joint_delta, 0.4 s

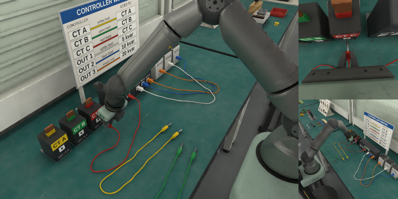R joints 5 46 29 100 119 -29 65, 631 147 56, 36 0 -93, -1 -100 0, 13. Torso joints 505. Base. Camera 139 584 684, 44 -65 -62, -83 -56 0

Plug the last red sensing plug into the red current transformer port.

R505512508477509488481487
